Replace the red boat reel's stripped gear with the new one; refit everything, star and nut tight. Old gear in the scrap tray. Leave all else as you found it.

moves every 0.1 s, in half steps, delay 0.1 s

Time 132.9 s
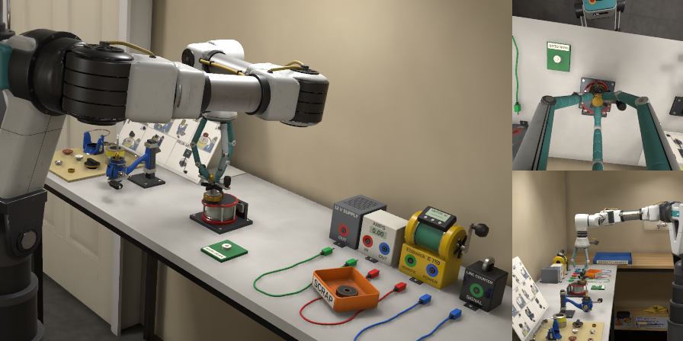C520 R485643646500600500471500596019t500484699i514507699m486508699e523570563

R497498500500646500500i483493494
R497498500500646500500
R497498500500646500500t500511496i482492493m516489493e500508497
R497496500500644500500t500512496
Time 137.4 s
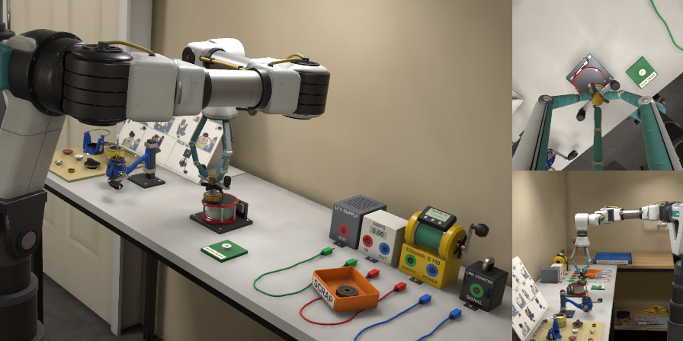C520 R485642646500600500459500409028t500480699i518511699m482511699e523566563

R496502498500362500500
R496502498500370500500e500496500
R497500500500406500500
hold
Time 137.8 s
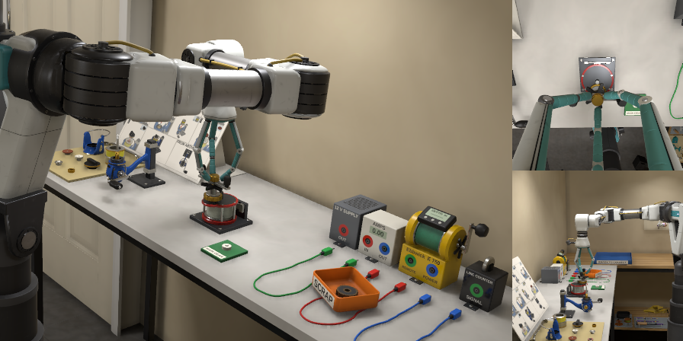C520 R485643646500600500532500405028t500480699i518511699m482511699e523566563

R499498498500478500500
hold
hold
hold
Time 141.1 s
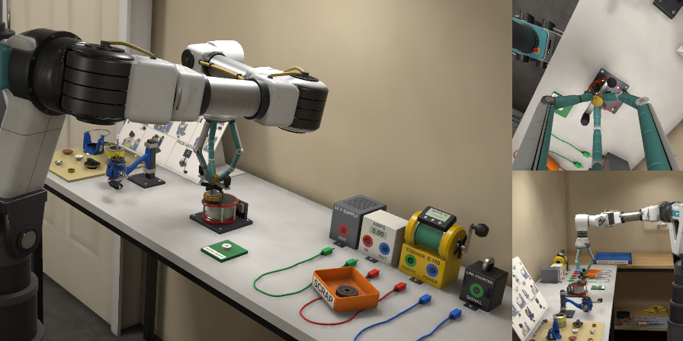C520 R485643646500600500575500566020t500484699i513509699m486507699e523573563

R496498498500644500500
R497498500500646500500t500508497i487493495m513492495
R497498500500646500500t500510497i485491494m515491494
R496498498500638500500t500511496i484490493m516490493e499510498
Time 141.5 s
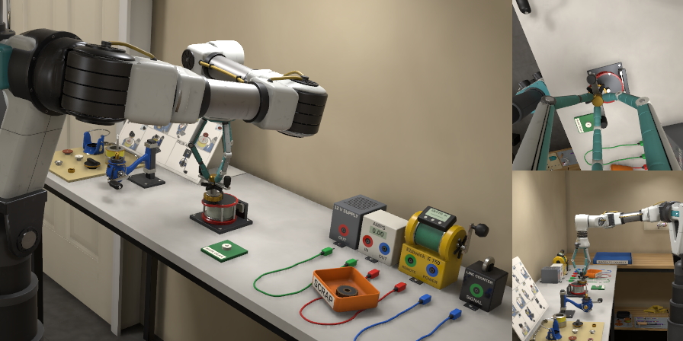C520 R485643646500600500600500491019t500484698i513509699m486508699e522574563

R496498498500600500500t500507498i489494496m511493496
R497498500500556500500
hold
Rm510493496
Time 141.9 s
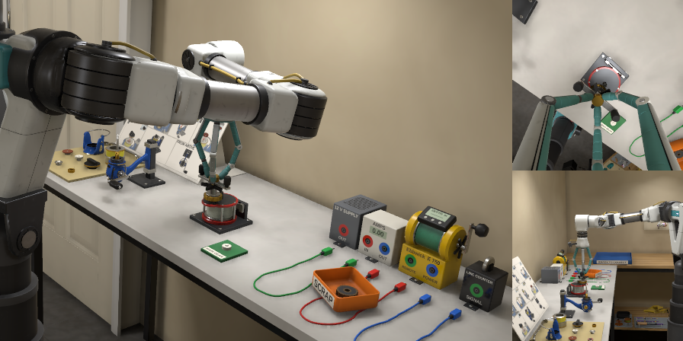C520 R485644646500600500581500442020t500484698i514508699m486508699e522576562

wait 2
R496496498t500503499i494497498m505496498
R496494498500494500500t500499500i500500501m501500500
R497494500500458500500i501500500m499500500
R497492500502418499500t500499500i501501500m499501500
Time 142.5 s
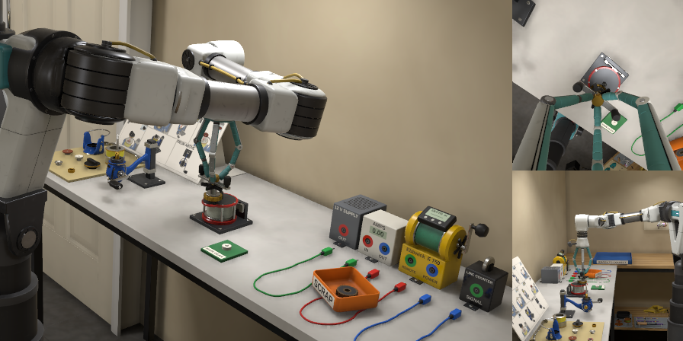C520 R485643646500600500581500441021t500483699i515509700m486508699e522576562

R497492500502386499500t500499500m499501500
R497492500500372500500t500499500e503486500
R499496498500368500500e503484500
R499496498500366500500
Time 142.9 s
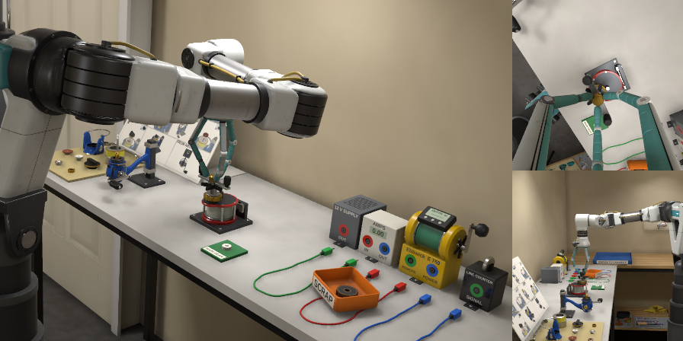C520 R485643646500600500600500491024t500481699i516510700m484509699e522574563

R499498498500364500500i502501500m499501500
R496496498500364500500t500499501m498501500
R497498500500364500500e501490502
R497498500500364500500t500499501
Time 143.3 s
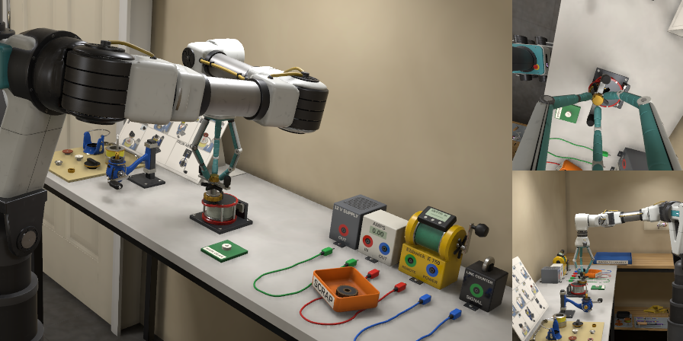C520 R485642646500600500579500562026t500481699i517510700m483510699e523573562

R497498500500364500500t500499500
R497498500500366500500
R497498500502366499500e503488497
R497500500502364499500
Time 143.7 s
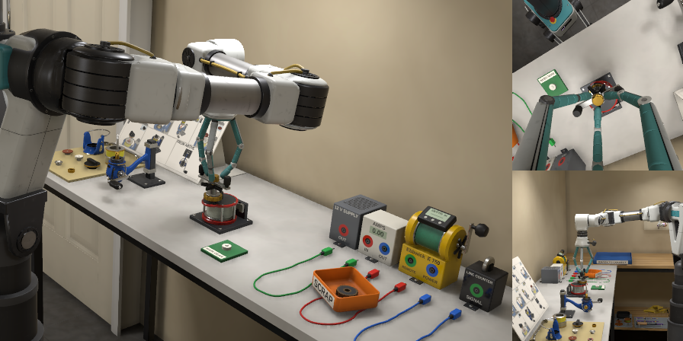C520 R485642646500600500514500599028t500479700i518511700m482510699e523571563

R499502498500364500500
R497504497500364500500
R497502500500366500500
R496502498500372500500e502494499
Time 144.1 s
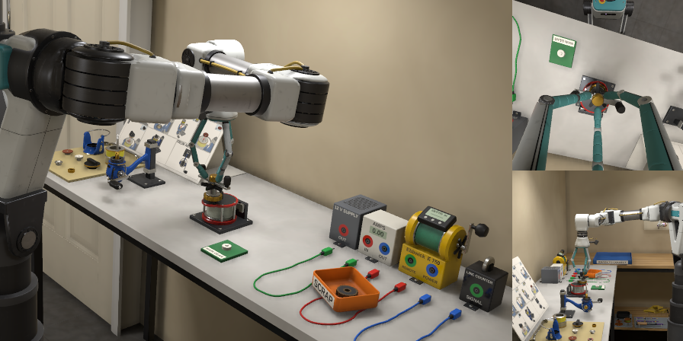C520 R485643646500600500441500581028t500479699i518511700m482510699e523570563

R496500498500408500500
R497498500500448500500
hold
hold
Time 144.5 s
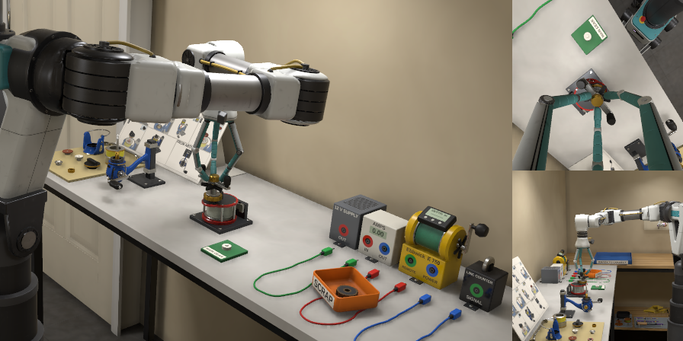C520 R485643646499600500407500537028t500479699i518511700m482510699e523569563

hold
hold
R497498500500504497500t500505500i496497500m504498500
R497498500500508497500
R496498498500512500500t500505500i496497500m504498500
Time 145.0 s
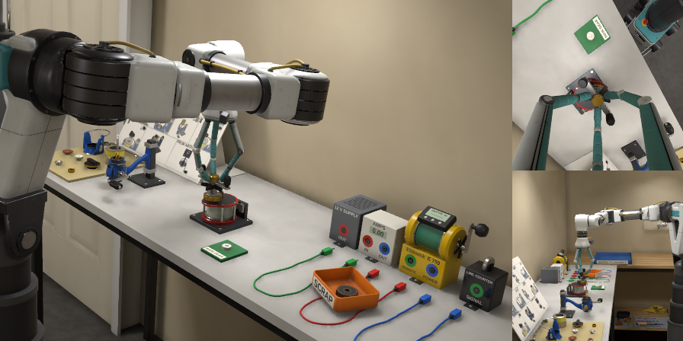C520 R485643646500600500406500534026t500481699i517510700m483510699e523569563

R496498498500520500500t500501500i498499500m501499500
R497498497500550500500t500505498i493496497m506496498
R497498500500584500500t500510497i488494496m511493496
R497498500500610500500t500512496i485493494m514491494
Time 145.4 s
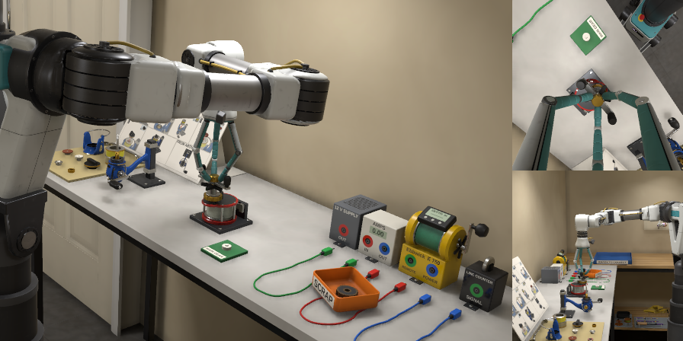C520 R485643646500600500411500546021t500483700i515508700m485509700e523569563

R497498500500624500500e500506497
R497498500500628500500m513491495
R497496500500630500500t500510497
R497496500500630500500i486494495
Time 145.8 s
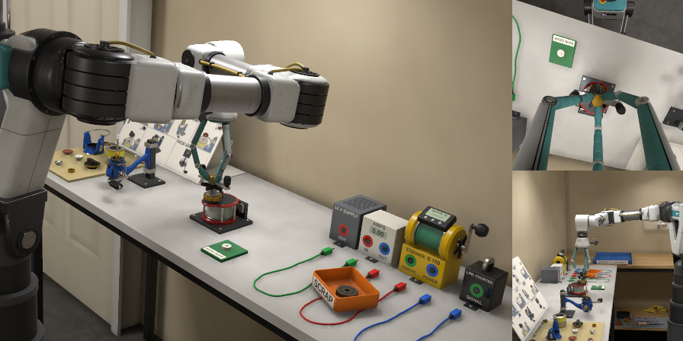C520 R485644646500600500457500590019t500484699i514507699m486509699e523570563

R497496500500628500500e500506500
R497496500500628500500
R497496500500630500500
R499496498502630499500
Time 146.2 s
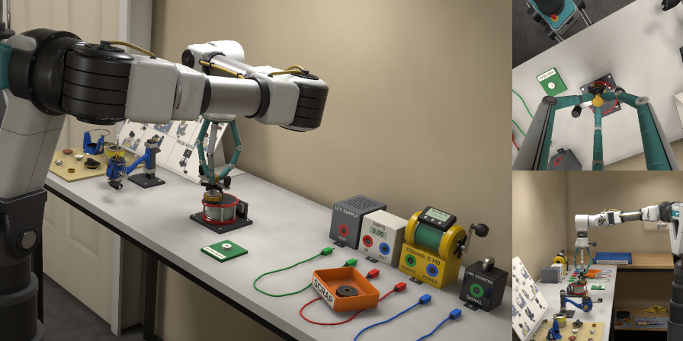C520 R485644646500600500528500596019t500484699i514507699m486509699e523572563

R499496498500630500500i486495495m512490495e500508497
R499496498500630500500
R497496500500628500500
R497496500499618498500
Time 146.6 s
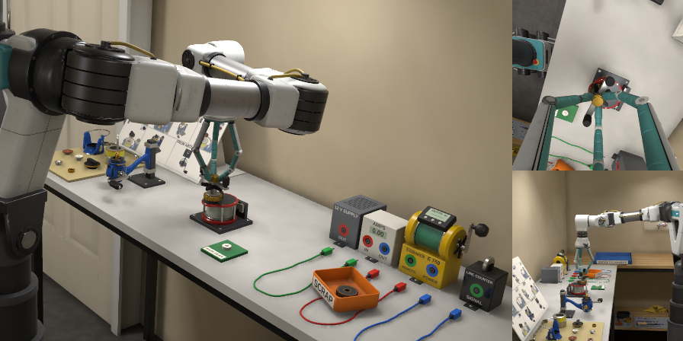C520 R485644646500600500585500553019t500484699i514508699m487509699e523573562

R497496500499606498500i485495495m511488495
R497496500500598500500e500506500
R497498500502596499500i484497495m509487495
R497496497502594499500
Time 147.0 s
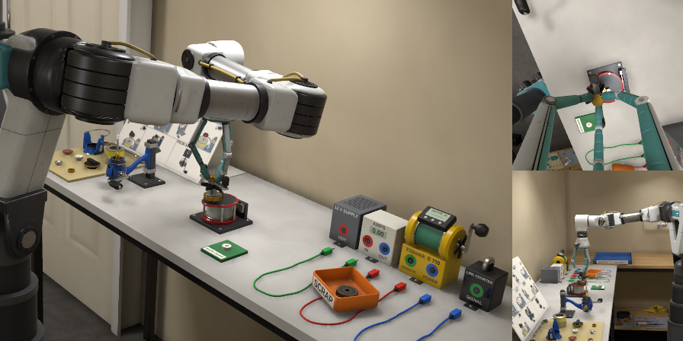C520 R485644646500600499600500493019t500484699i515506699m487510699e522575563

R497496497500588500500i483500495m509486495
R499496498500564500500
Ri482502495m508484495
hold
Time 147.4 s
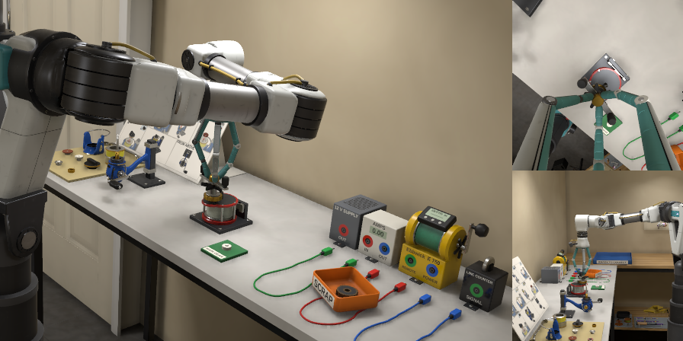C520 R485644646500600500585500447019t500484699i516504699m488511699e522577562

Ri482504496m507483495
hold
R496498498500502500500
Ri488496496
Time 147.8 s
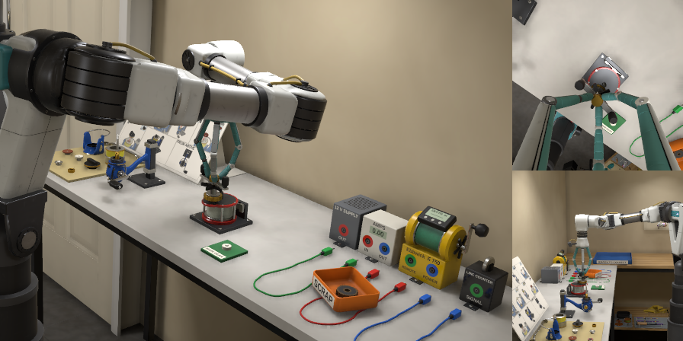C520 R485644646500600500582500442019t500483699i511510699m488510699e522577562

Ri494490497
Rt500506498i497495498m503492498
R494496500t500501500i500501500m500501500
R494494500t500499500i500501500m499501500
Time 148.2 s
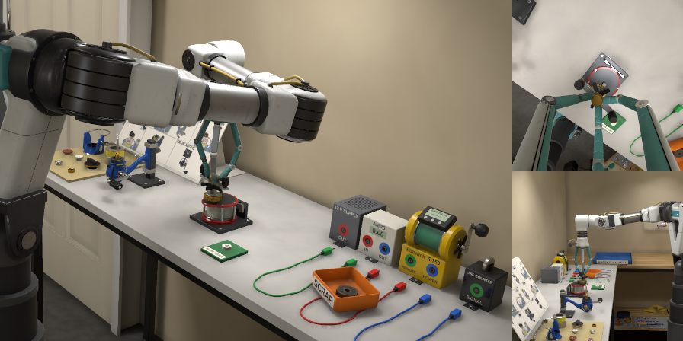C520 R485644646500600500581500442020t500482700i508513699m488510699e522577562

Rt500499500i501501500m498501500
R497490500t500498500i501501500m498500500
R497482500t500497500i502501500m497501500
R499458498t500492500i510502500m492503500e504476499
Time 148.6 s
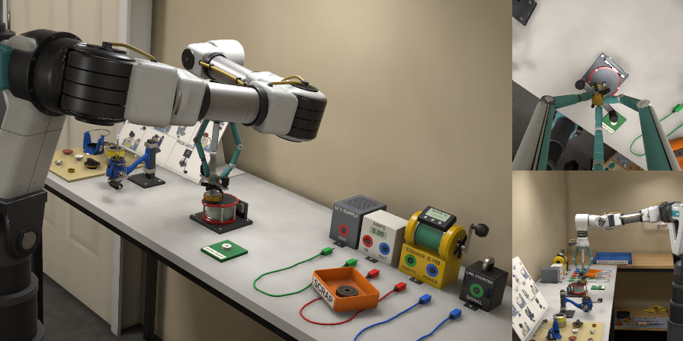C520 R485643646500600500581500442025t500480700i510515699m486511699e522577562

R497428497502498499500t500487500i516503500m487505500e506462500
R503408485509488495500t500484500i519504500m485507500e517456483
R510404465518472490500t500486500i516504500m486507500e534458450
R519412448527458482500
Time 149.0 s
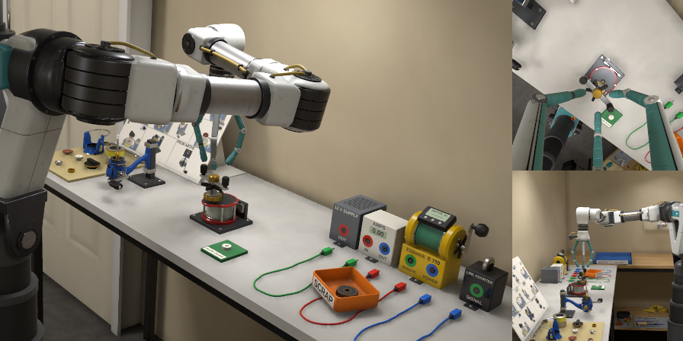C520 R485632646501600503583501445057t500464700i529519699m471518699e523572562

R524420435532450479500
R524428430533448474500
R524430430532448470500i501500500
R522436437529452470500
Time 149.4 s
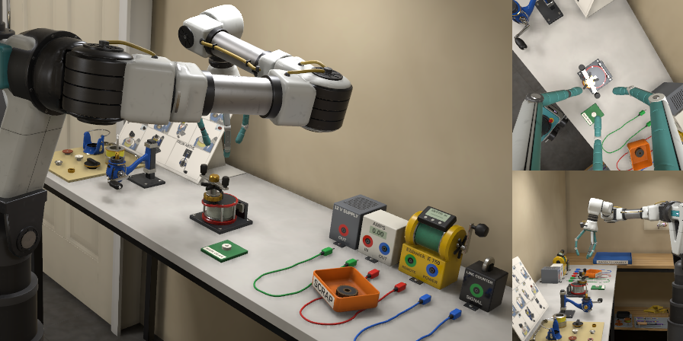C520 R490619637510597522595497469069t500459700i535521699m465521699e531567548

R517446446524458472500
R512462461517470480500
R503478479508482488500
R501488492503492495500
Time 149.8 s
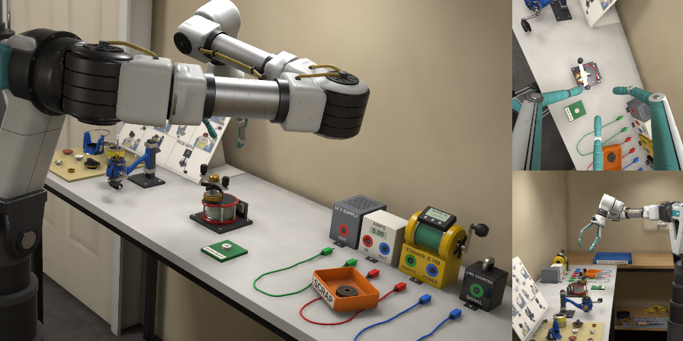C520 R494610629517591538598486490070t500459700i535521699m465521699e536565532

hold
hold
hold
hold
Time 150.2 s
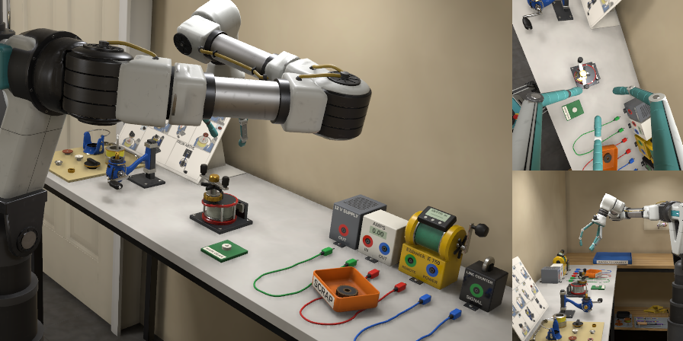C520 R494610629517590539598485492070t500459700i535521699m465521699e536564531

hold
hold
hold
hold
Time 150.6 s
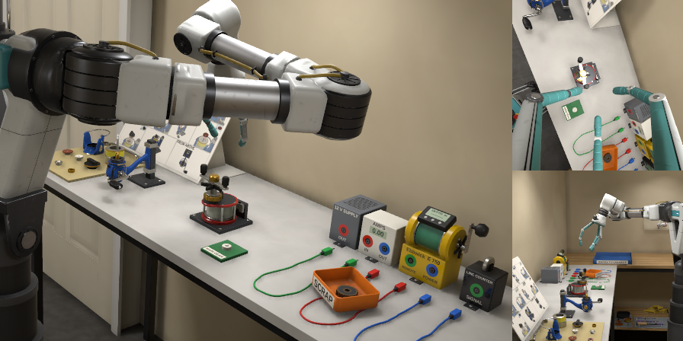C520 R494610629517590539598485492070t500459700i535521699m465521699e536564531

hold
hold
hold
hold
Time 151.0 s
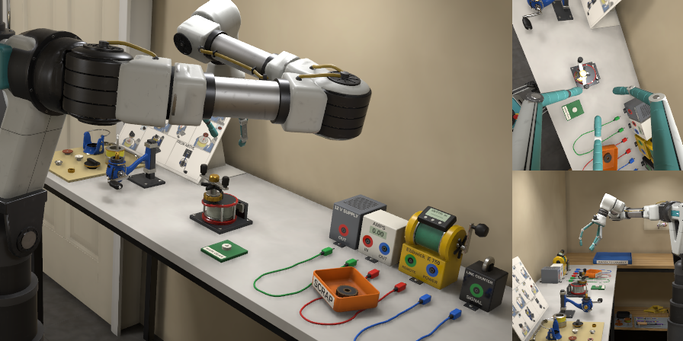C520 R494610629517590539598485492070t500459700i535521699m465521699e536564531

done
